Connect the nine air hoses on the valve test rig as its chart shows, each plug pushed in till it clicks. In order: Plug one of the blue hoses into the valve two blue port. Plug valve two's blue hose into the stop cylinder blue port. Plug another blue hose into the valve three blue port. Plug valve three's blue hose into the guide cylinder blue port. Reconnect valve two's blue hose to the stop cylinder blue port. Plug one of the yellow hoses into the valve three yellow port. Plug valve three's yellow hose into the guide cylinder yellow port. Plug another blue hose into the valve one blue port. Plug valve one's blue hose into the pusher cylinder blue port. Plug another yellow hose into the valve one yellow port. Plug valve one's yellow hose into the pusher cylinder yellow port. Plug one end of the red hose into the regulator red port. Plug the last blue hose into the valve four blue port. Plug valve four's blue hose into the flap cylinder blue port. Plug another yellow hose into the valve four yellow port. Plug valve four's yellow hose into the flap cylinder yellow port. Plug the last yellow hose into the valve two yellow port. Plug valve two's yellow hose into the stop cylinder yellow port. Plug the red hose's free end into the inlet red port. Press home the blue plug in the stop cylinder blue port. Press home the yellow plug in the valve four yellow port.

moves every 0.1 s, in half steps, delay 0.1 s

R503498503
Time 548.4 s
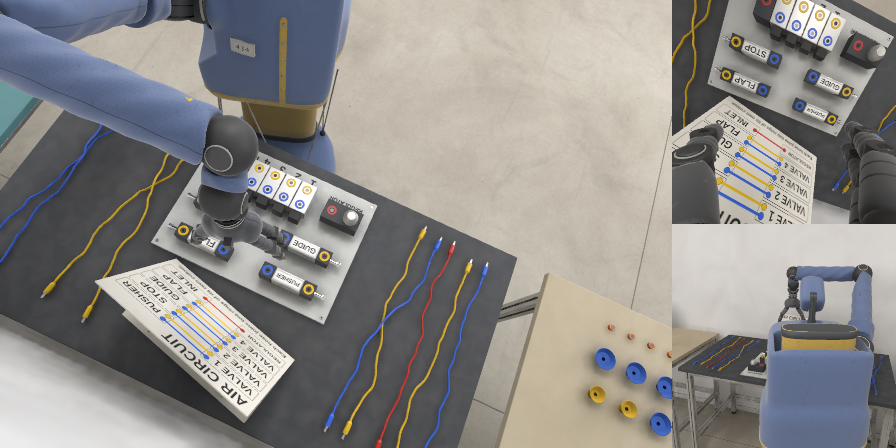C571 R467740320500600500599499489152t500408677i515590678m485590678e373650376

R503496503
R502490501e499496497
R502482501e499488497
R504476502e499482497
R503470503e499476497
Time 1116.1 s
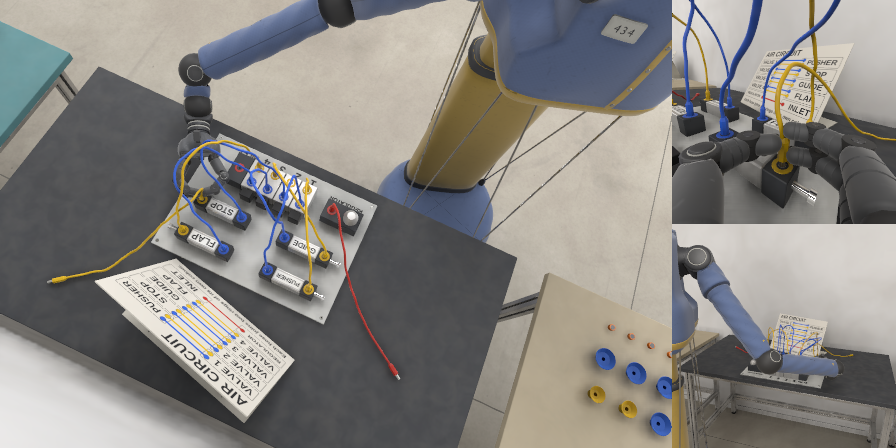C571 R434792368509509401400496491002t500486657i515508663m485514659e526736485

hold
R503502497
hold
Rt500516491i500483488m500485493
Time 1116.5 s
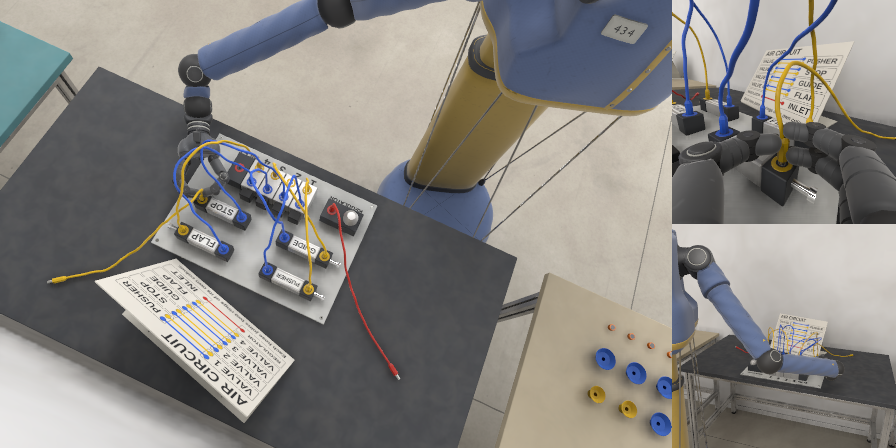C571 R434792368508510401400497491002t500486657i515508662m485514659e526736485

Rt500510494i500490491m500491495
Rt500498500i500505497m500502499
Rt500490503i500514498m500509501
Rt500489503i500514497m500511501
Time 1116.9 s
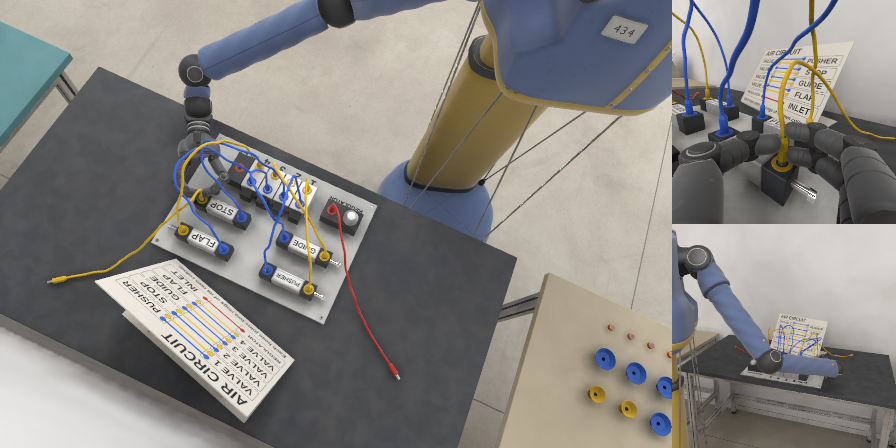C571 R434792368508510401400496491007t500484657i515513662m485514659e526736485

Rt500490501i500512498m500510501
Rt500496499i500505499m500504500
Rt500500499i500501500
R504496502t500498500i500502501m500502501
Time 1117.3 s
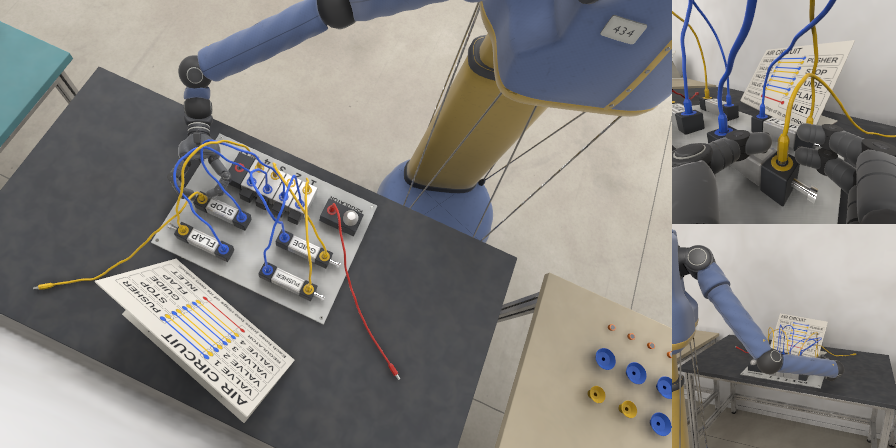C571 R434793367508510401400496491028t500474658i515525659m485525660e526737485

R501496507t500497500i500503500m500503500
R500496515t500496500m500504500
R500496522t500495500i500505500m500505500
R501496524
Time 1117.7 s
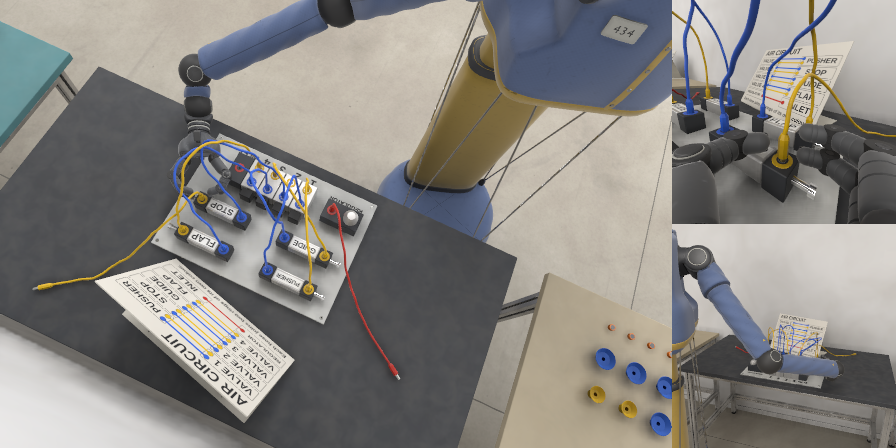C571 R434793370508510401400496491034t500471658i515527660m485528660e526736487

R502496516t500498500
R502498505
hold
hold
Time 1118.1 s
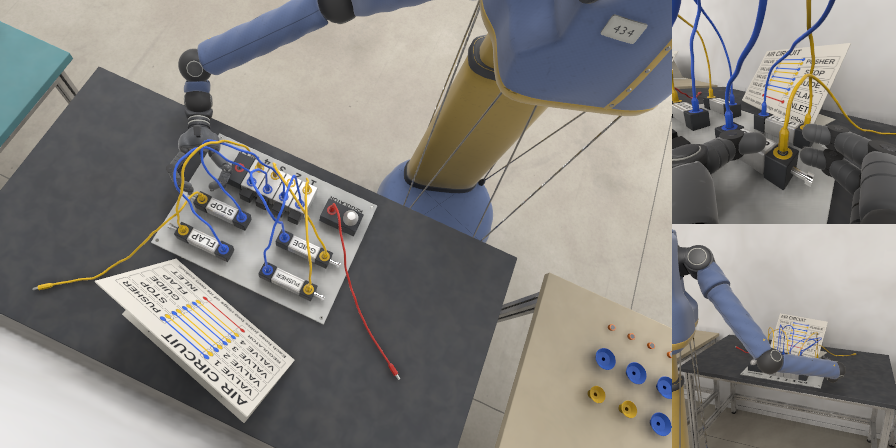C571 R434793372508509401400496491040t500468658i515531660m485531660e526735488

hold
hold
Rt500498503i500502503m500502503
Rt500486513i500515512m500515512
Rt500467519i500536519m500536519
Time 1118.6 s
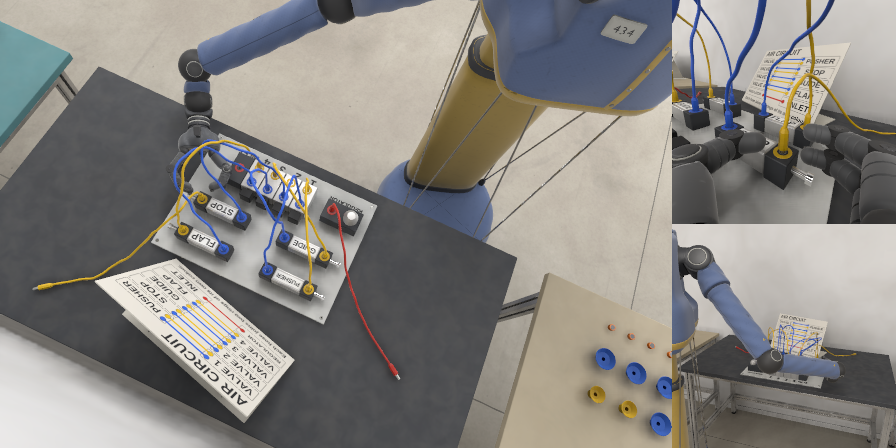C571 R434793372508509401400496491049t500464663i515535665m485535665e525735488

Rt500453515i500545515m500545515
Rt500460506i500538506m500538506
Rt500476500
Rt500487498i500513498m500513498
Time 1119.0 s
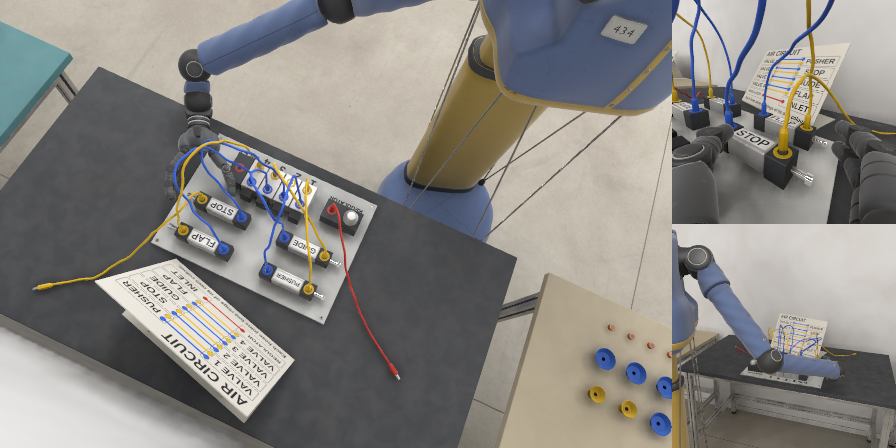C571 R434793372508509401400496491147t500415678i515584679m485584679e525735488

Ri500507499
hold
Rt500508500i500490500m500491500
Rt500512500i500488500m500488500
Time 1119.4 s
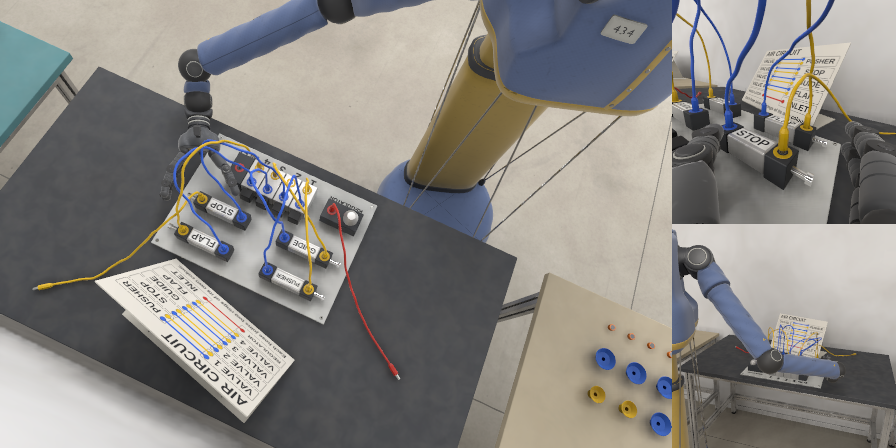C571 R434793372508509401400496491152t500410677i515588679m485588678e525735488

Rt500511499i500489499m500489499
Rt500508499i500490499m500490499
Rt500506500i500489500m500489500
Rt500506500i500488500m500488500
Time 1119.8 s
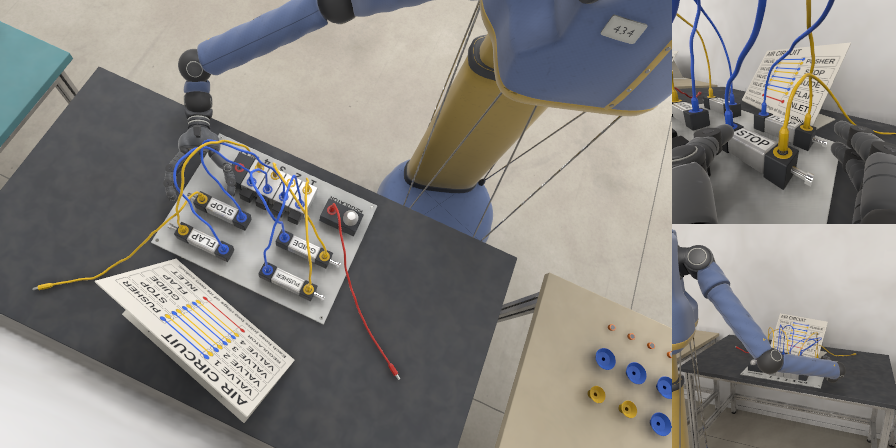C571 R434793372508509401400496491126t500424677i515572678m485572678e525735488

Rt500506500i500487500m500487500
Rt500507500i500488500m500488500
Rt500508500i500488500m500488500
Rt500508499i500488500m500488500
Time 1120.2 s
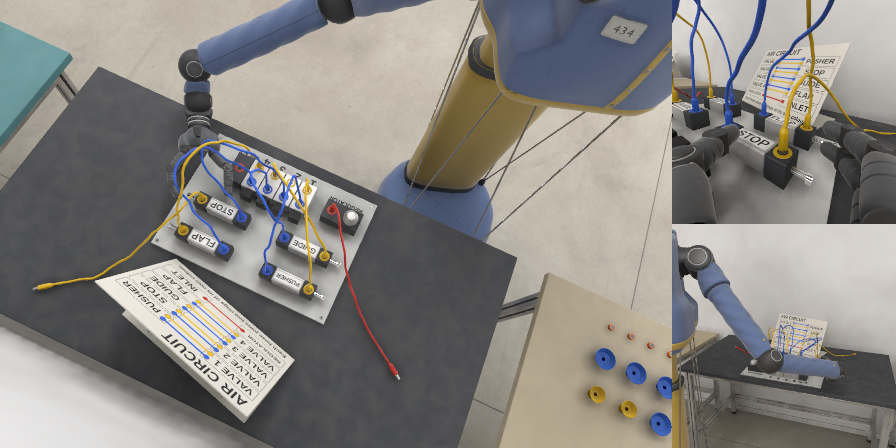C571 R434793372508509401400496491102t500432677i515557678m485557678e525735488

Rt500509499i500488500m500488500
Rt500509500i500488500m500488500
Rt500510500i500488500m500488500
Rt500510500i500488500m500488500
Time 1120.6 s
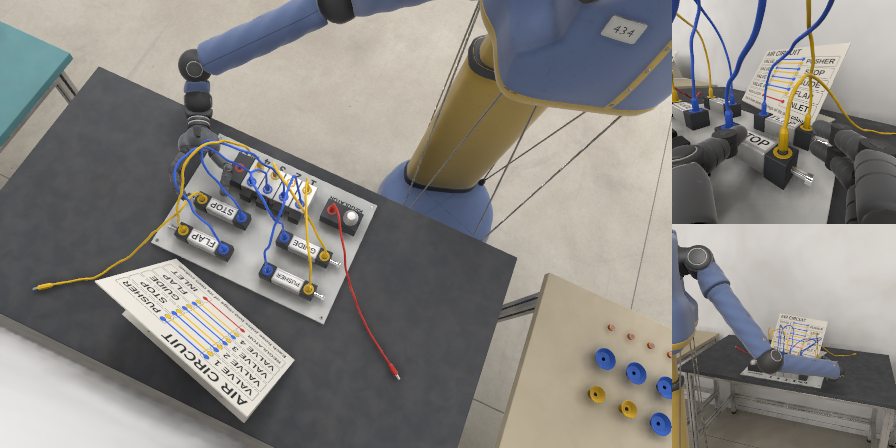C571 R434793372508509401400496491077t500443677i515542678m485543678e525735488

Rt500510500i500488500m500488500
Rt500512500i500488500m500488500
Rt500512500i500495500m500490500
Rt500512500i500495500m500495500
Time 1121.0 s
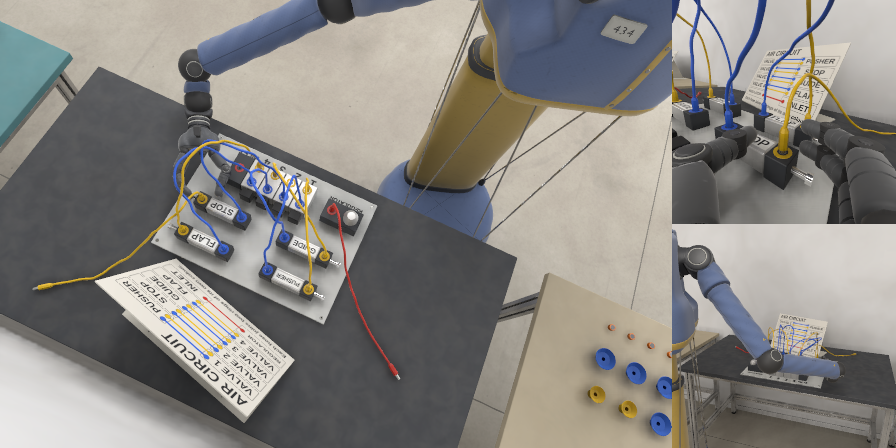C571 R434793372508509401400496491049t500457676i515529678m485529678e525735488

Rt500512500i500496500m500497500
Rt500512500
Rt500503499i500497499m500496499
Rt500510497i500490497m500490497
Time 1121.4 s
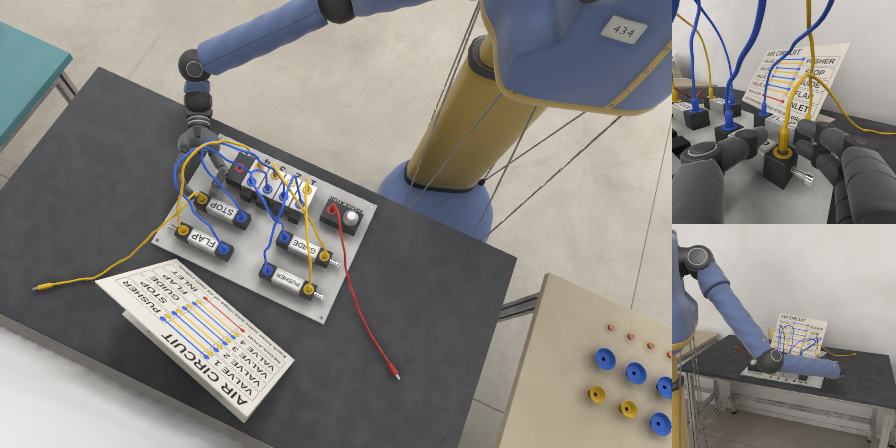C571 R434793372508509401400496491033t500470676i515526678m485526678e525735488

Rt500502500i500498500m500499500
Rt500510498i500494499m500495499
Rt500499502i500505502m500505502
hold
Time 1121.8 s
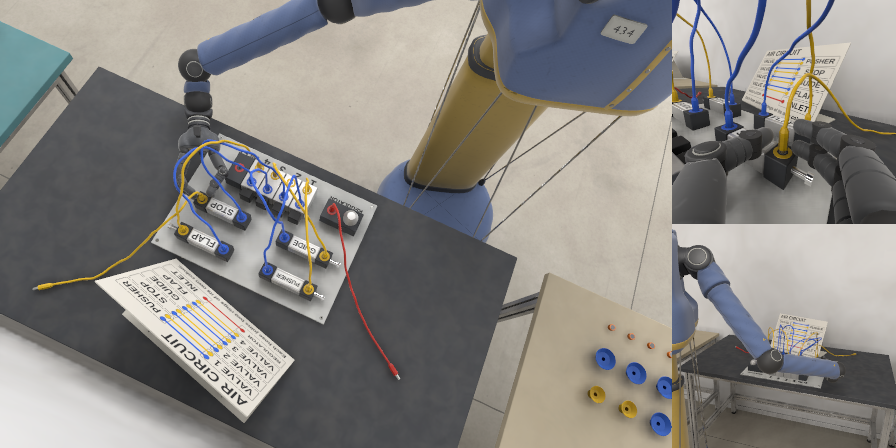C571 R434793372508509401400496491021t500477675i515521677m485521677e525735488

hold
hold
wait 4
R504494495t500502499i500498499m500498499
R503492493t500508497i500494498m500494498
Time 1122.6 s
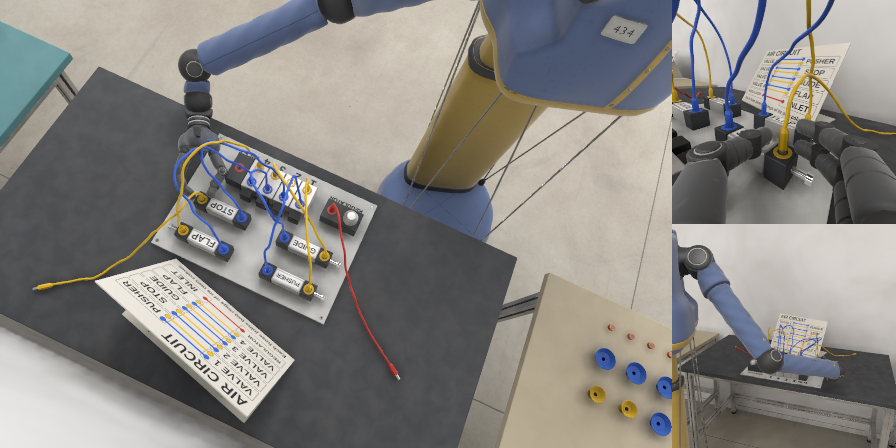C571 R434793372508510401400496491028t500474677i515525678m485525678e526735488

R503492493t500503499i500498499m500498499
Rt500510497i500492498m500492498
Rt500518493i500486495m500486495
Rt500499501i500501501m500501501
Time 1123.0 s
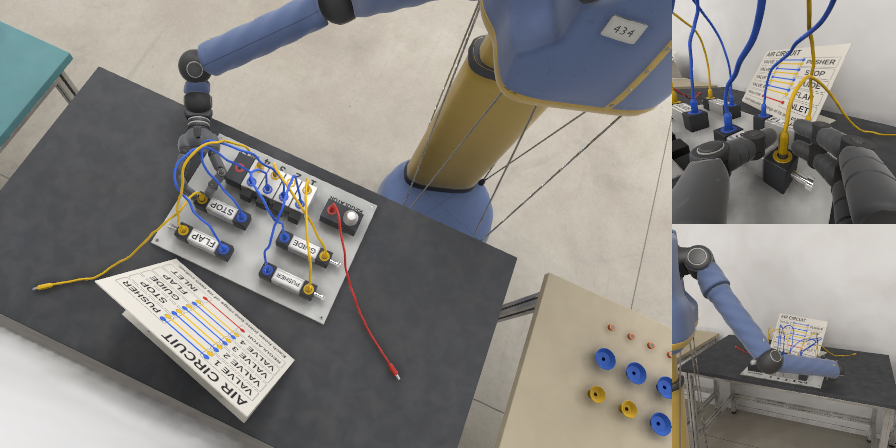C571 R434792371508510401400496491008t500485673i515516675m485516675e526735487

Rt500503500i500497500m500497500
Rt500492504i500502503m500506503
Ri500499502
Ri500498501
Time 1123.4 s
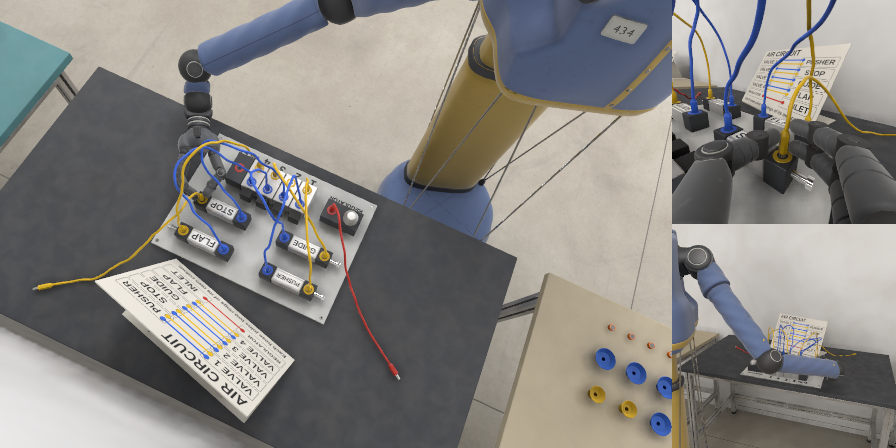C571 R434792371508510401400496491016t500481676i515517678m485520678e526735487

Ri500496500m500502500
Ri500495500
Ri500495500
Ri500494500
Ri500494499
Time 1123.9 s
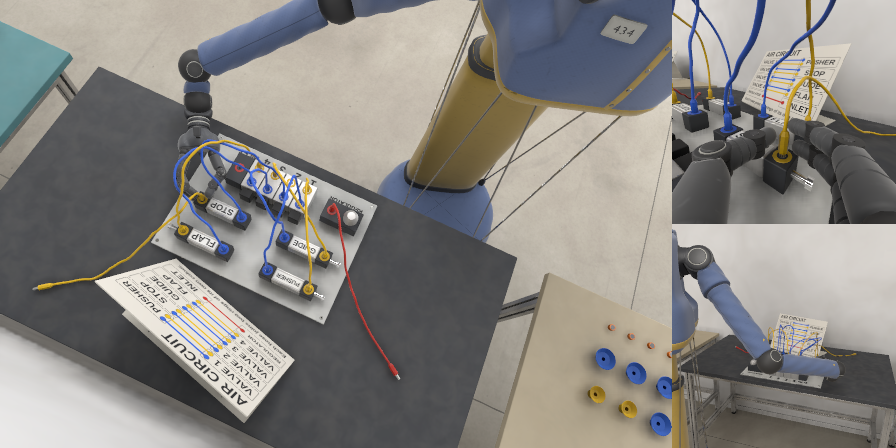C571 R434792371508509401400496491017t500478677i515514679m485522678e526735487

Ri500493499
Ri500493499
Ri500493499
Ri500497499
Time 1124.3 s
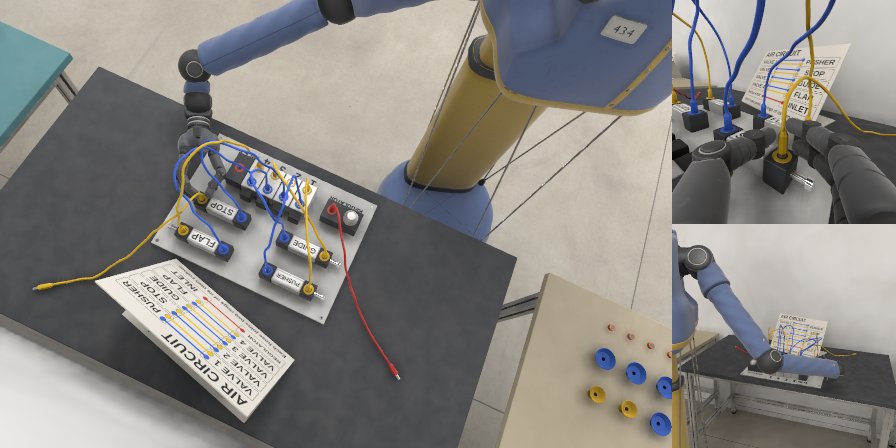C571 R434792371508509401400496491015t500478677i515510679m485522678e526735487

Rt500511496i500490495m500492497
Rt500503500i500497498m500497500
Rt500500501i500497499m500497501
Rt500498501i500499500m500498502
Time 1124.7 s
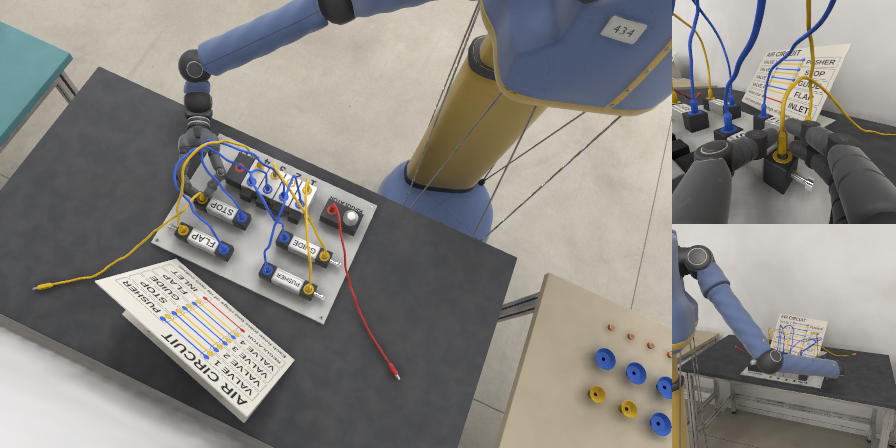C571 R434792371508509401400497491011t500481677i515510679m485518678e526735487

Rm500496500
Ri500498499m500495500
Rm500495500
Rm500499500
Rt500512496i500489496m500492497
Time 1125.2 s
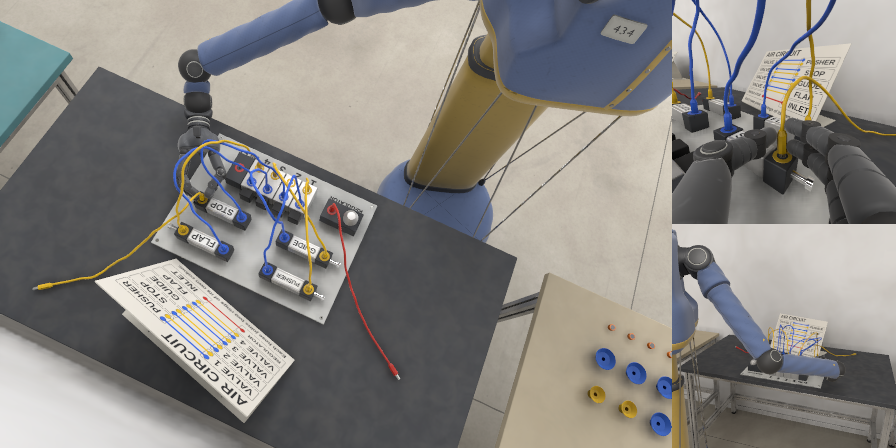C571 R434792371508509401400496491010t500479677i515510679m485514679e526735487

Rt500523490i500481491m500484492
Rt500529486i500476488m500478490
hold
hold
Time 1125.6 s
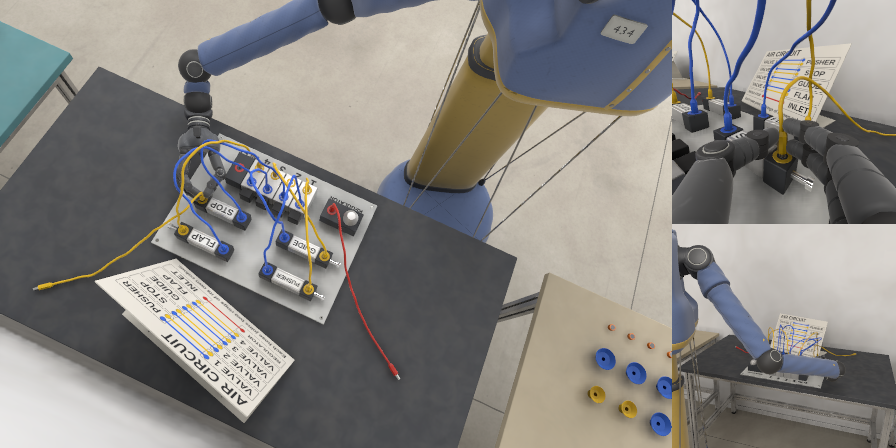C571 R434792371508509401400496491004t500483676i515507678m485513678e526735487

hold
hold
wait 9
R503492499
R502488501
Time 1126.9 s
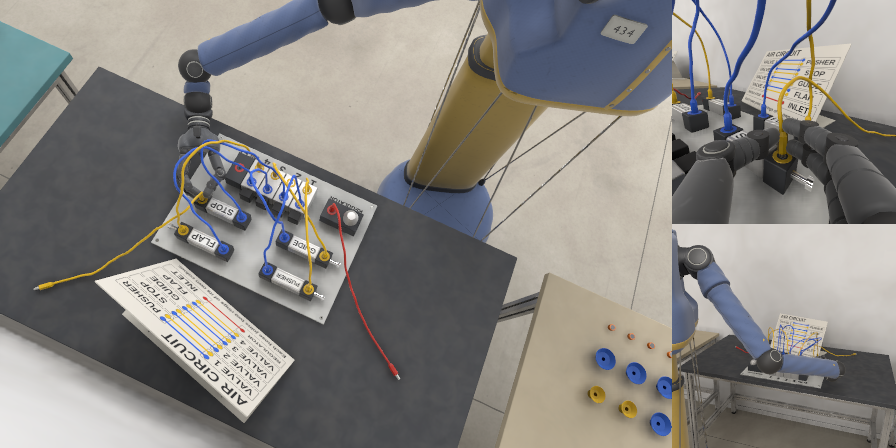C571 R434792371508510401400496491004t500483676i515507678m485513678e526735487

R503480499
R504476500
R504476500
R503476499
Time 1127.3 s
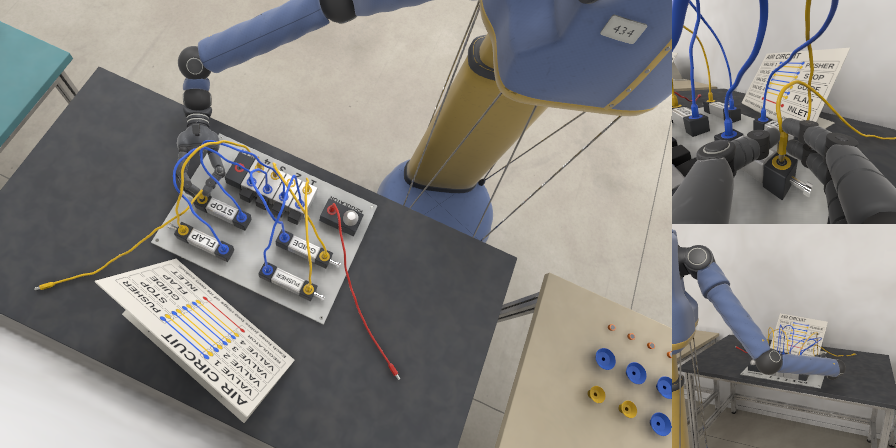C571 R434788372508510401400496491003t500484676i515507678m485513678e527735489

hold
R503494499
hold
hold
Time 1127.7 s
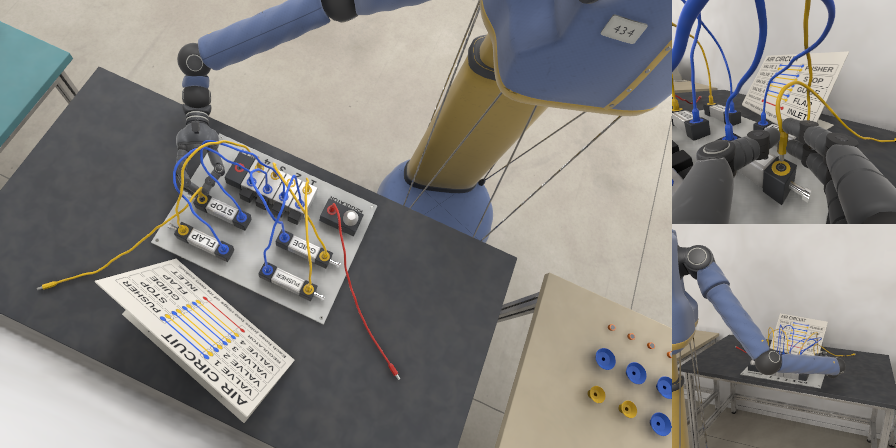C571 R434786372508510401400497491004t500484676i515507678m485513678e528735489

hold
R503496497e488486503
Re481472520
Re475460529
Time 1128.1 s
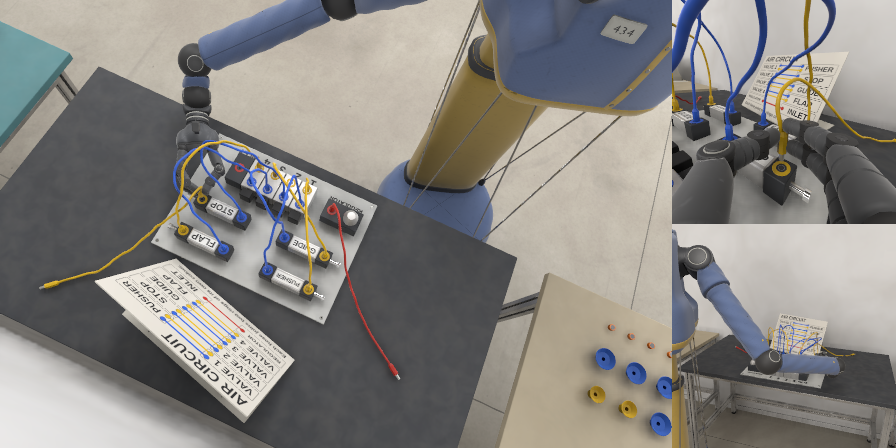C571 R434786371508509401400497491004t500484675i515507678m485513678e526733492

Re474456530
Re475456529
Re477458525
R503498499e476460520
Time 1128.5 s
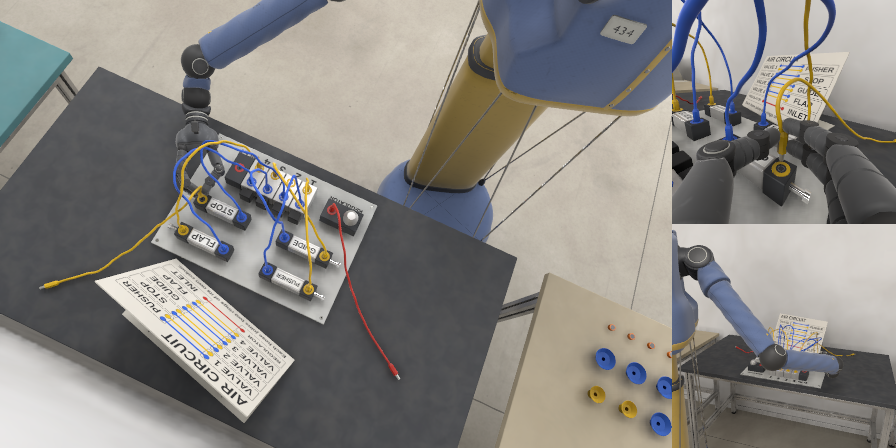C571 R434786371509510401400497491004t500484675i515507678m485513678e522724499

Re476460516
Re475460513
Re476462511
Re475464509
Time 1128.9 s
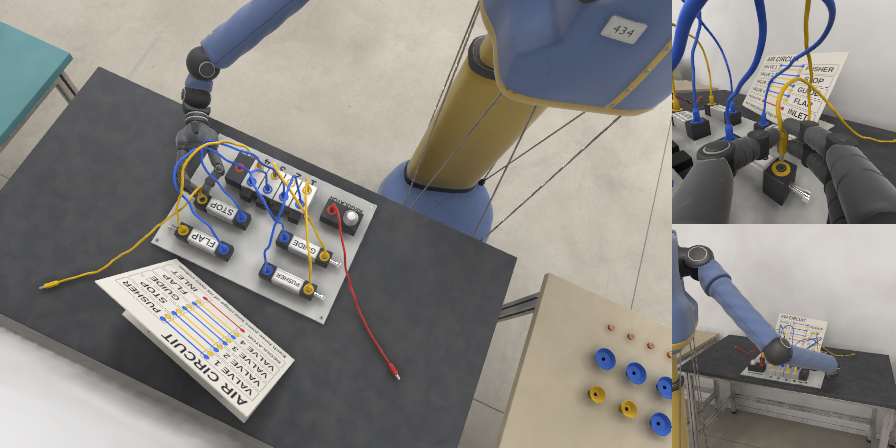C571 R434786371509510401400496491004t500484675i515507678m485513678e518715504

Re475464507
Re473466502
R503498499e475468498
Re474470495
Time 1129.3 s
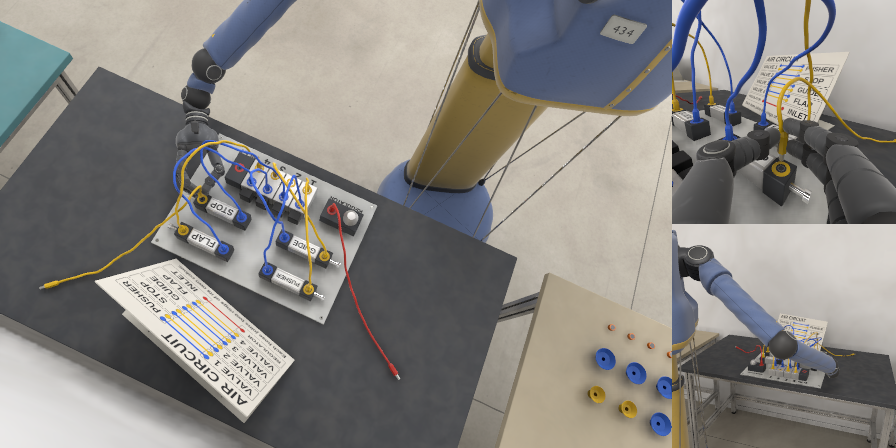C571 R434786372509510401400496491004t500484675i515507678m485513678e513707506

hold
hold
hold
hold
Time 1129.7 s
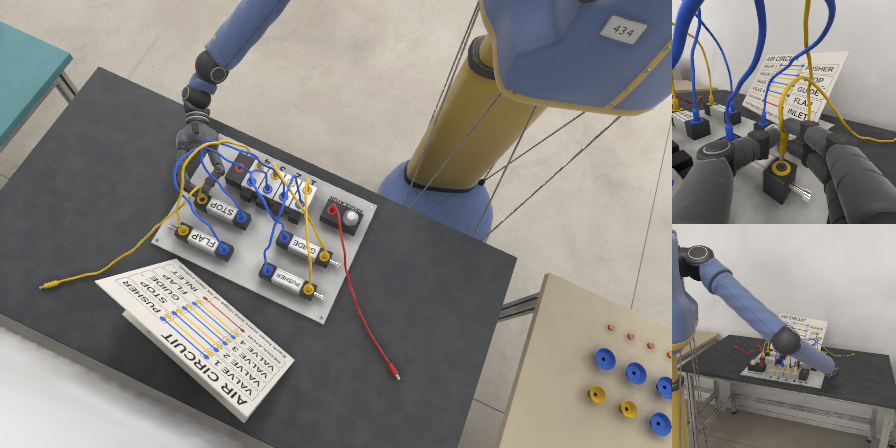C571 R434786372509510401400496491004t500484675i515508679m485513678e511705506

hold
hold
hold
hold
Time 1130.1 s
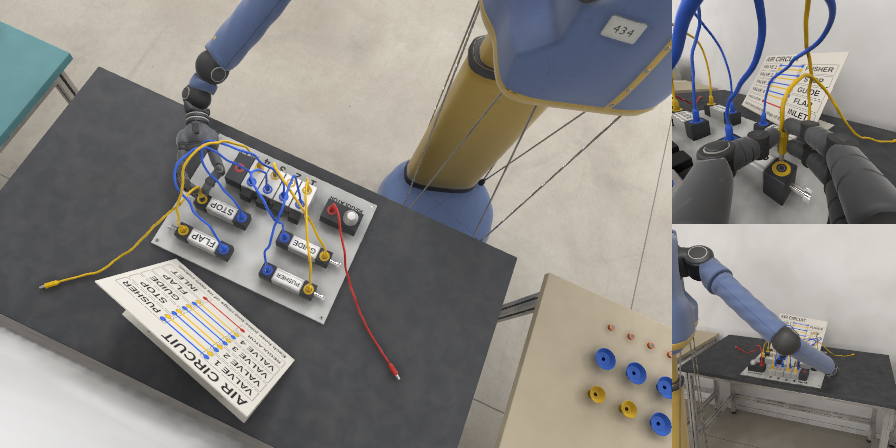C571 R434786371508510401400496491004t500484675i515508679m485513678e512705506

R496490520
R488484545e498482510
R477482571500502500500e499476517
R470482581500504500500
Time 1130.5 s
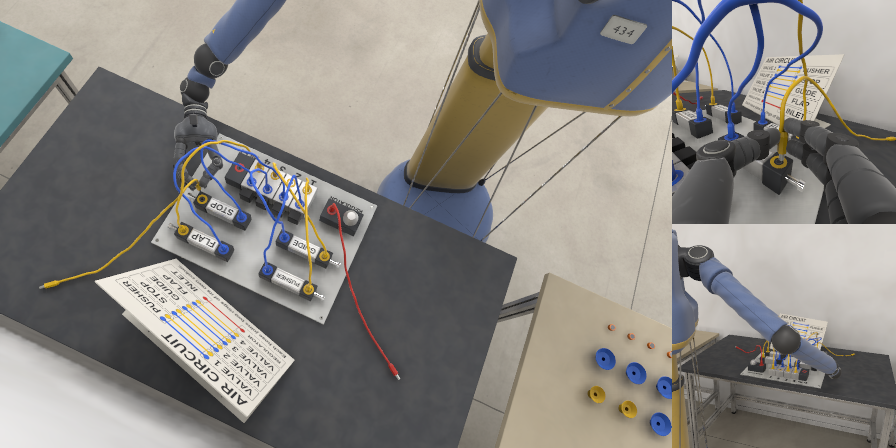C571 R431784380508510401400496492004t500484675i515508679m485513678e512701510

R468486591500506500500
R470490592499508502500
R479494595499512502500
R489494593498514499500
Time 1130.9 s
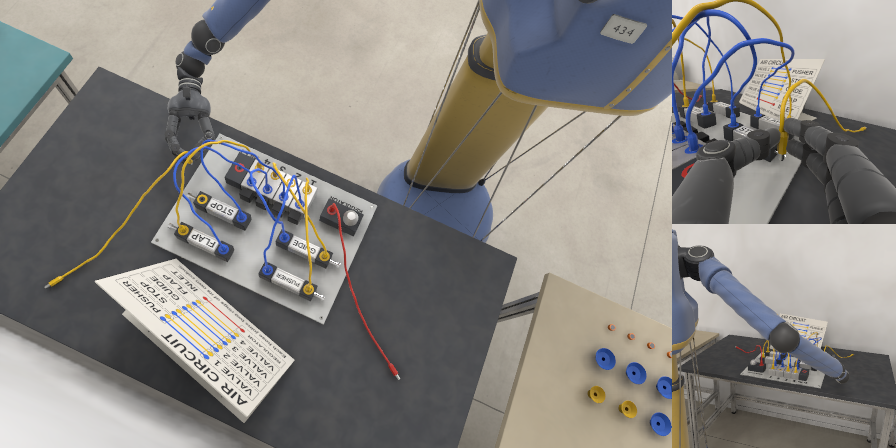C571 R425782399502510401400496498004t500484675i515508679m485513678e517698517

R503494595498514499500
R519496593498516499500
R541498587500518500500e574504555
R560500575500518500500e586502558
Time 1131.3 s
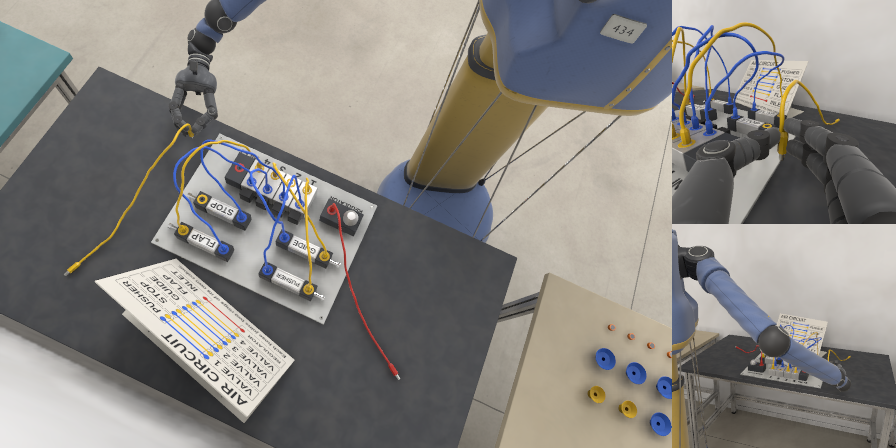C571 R428782419491510401400497509004t500484675i515508679m485513678e531697529

R575498558499518502500e596506556
R588500544497518501500e608512552
R594498524498518499500e607512545
R598498509498516499500
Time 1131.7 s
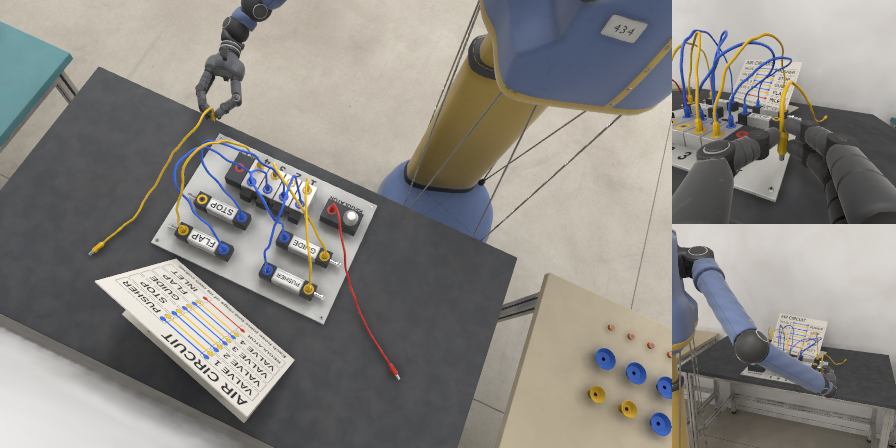C571 R445782429478510403403497522004t500484675i515508679m485513678e554697541

R599498496497516501500e617530526
R601500486497514501500e624538515
R600498475500514500500e632552501
R596496467500512500500e641566486
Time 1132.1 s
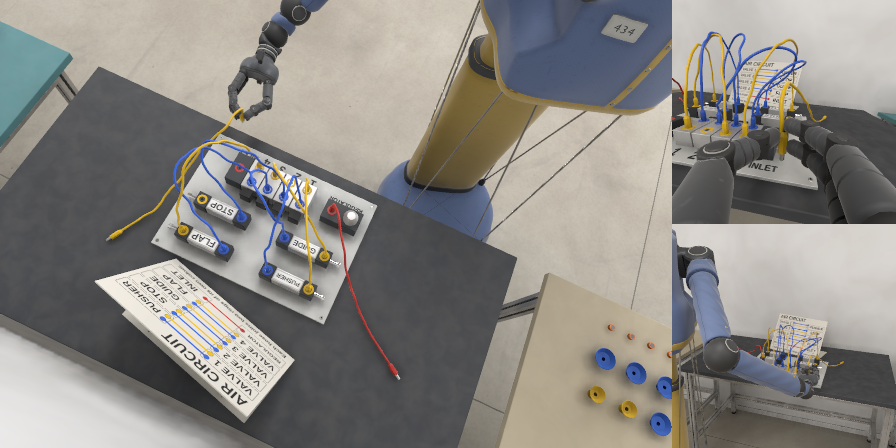C571 R465782427466509406406497534004t500484675i515508679m485513678e581704546

R596498458500512500500e643578469
R590500451500512500500e622560469
R584500444498512499500
R578500439498510499500
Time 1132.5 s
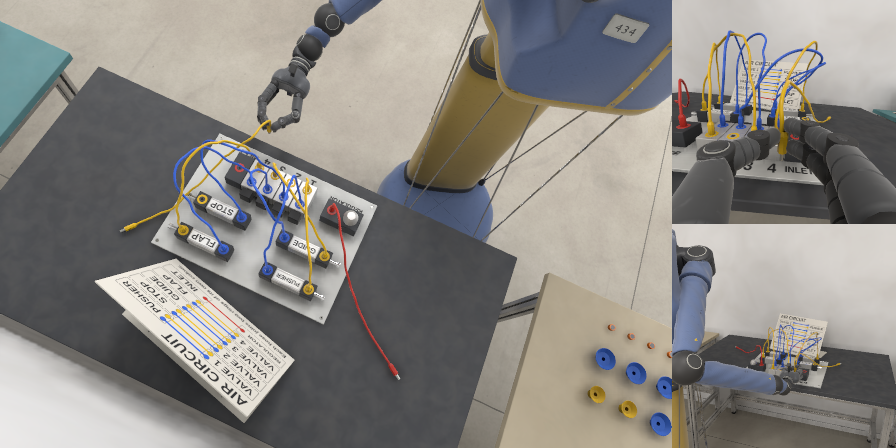C571 R483782417458509410410498542004t500484675i515508679m485513678e608716540

R573500431500510500500
R564500425499510502500
R552502413499510502500e538538466
R536506409500510500500e515540465
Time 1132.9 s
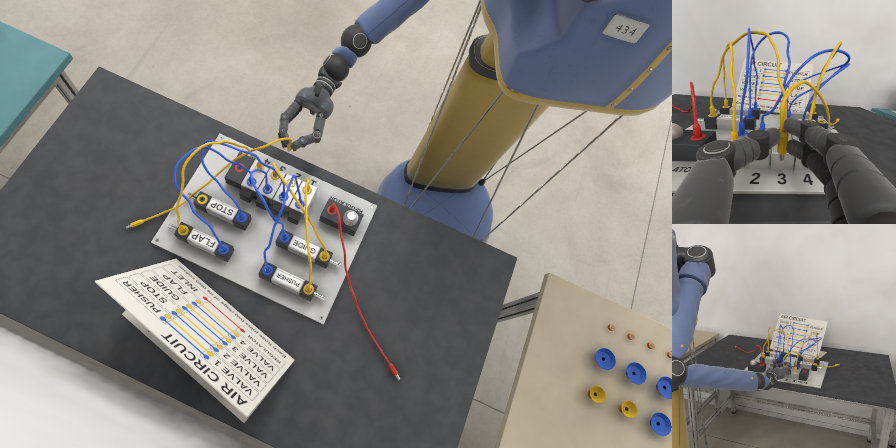C571 R496783402451509413413498549004t500484675i515508679m485513678e621723533

R513506417e494542467
R496508431
R487506449e487542464
R484504465
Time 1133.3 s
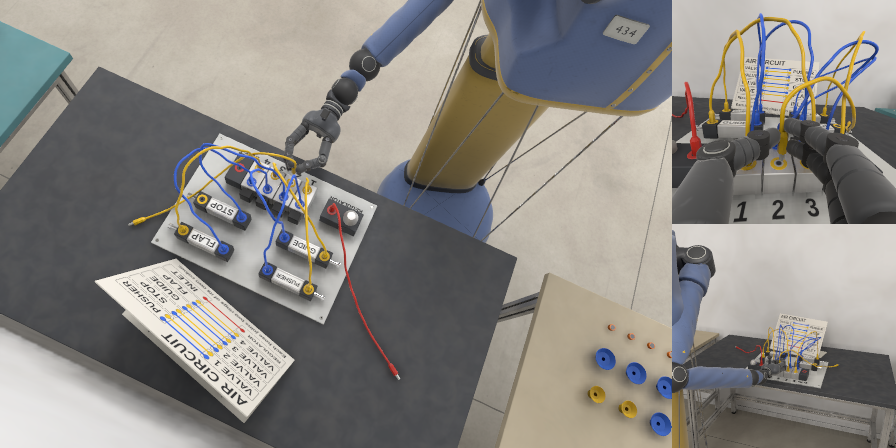C571 R496785387448509415414498552004t500484675i515508679m485513678e620732526

R493502482500500500500
R499498493
hold
hold
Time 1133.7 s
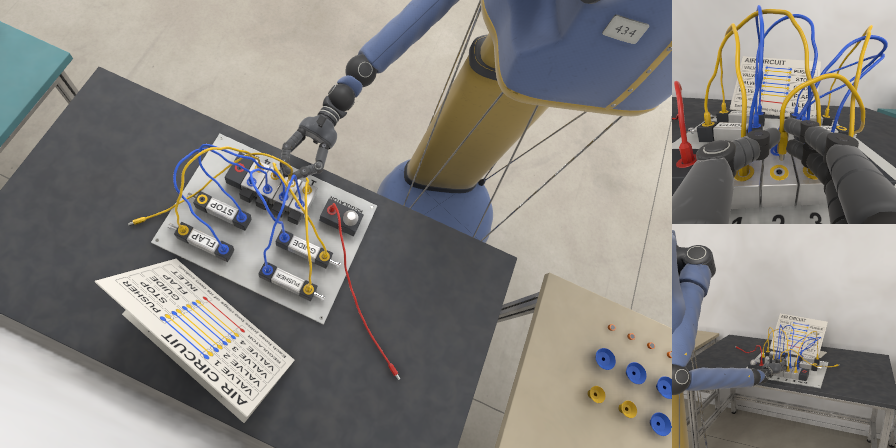C571 R495785385448508415414498552004t500484675i515508679m485513678e619734524

hold
hold
R502500496
hold
hold
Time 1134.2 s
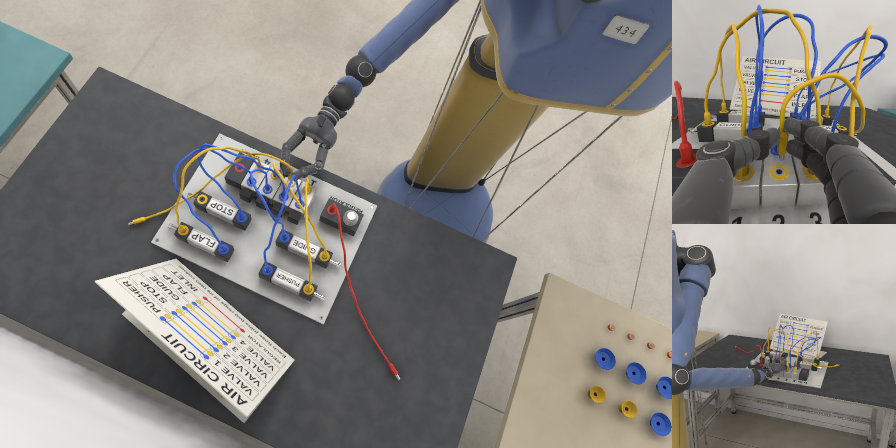C571 R495785385448509415414498552004t500484675i515508679m485513678e619734524

hold
R503500499
R503504499499500502500
R504510500498500504500
R504514500498500504500
R504514500498500504500
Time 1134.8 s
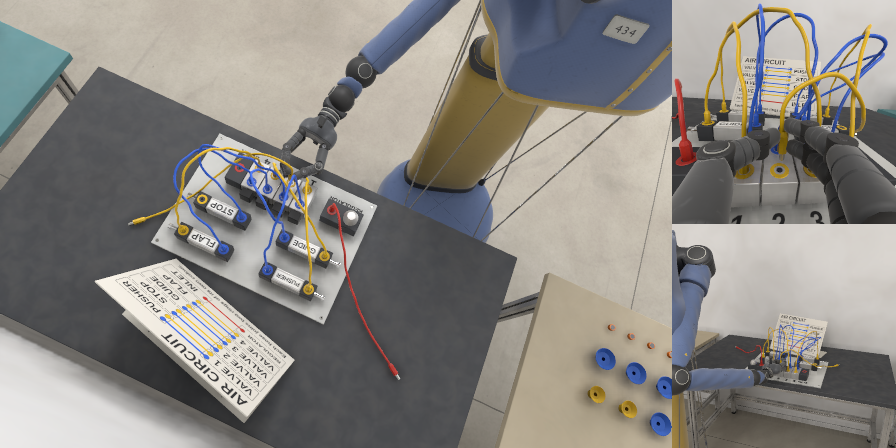C571 R495787385448507415414497552004t500484675i515508679m485513678e620735523

R504512500
R503512499
R501510498
R501510498
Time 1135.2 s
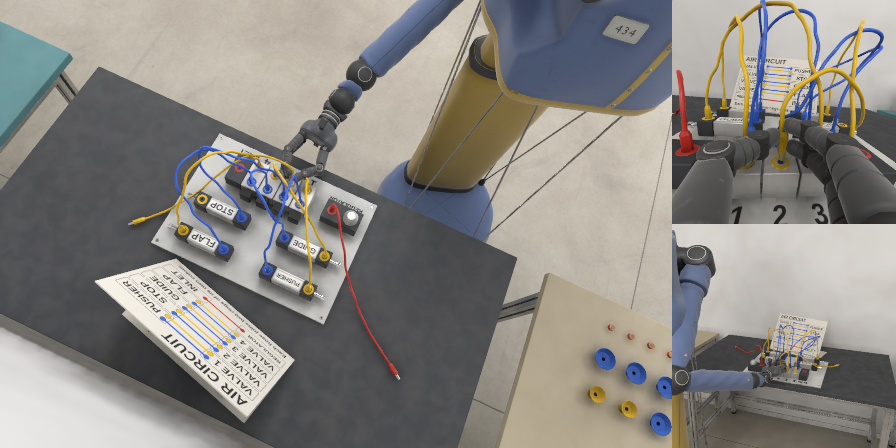C571 R496790386448506415414497552004t500484675i515508679m485513678e620736522

R501510498
R503512497
R503516497502500501500i500476487
R500520494
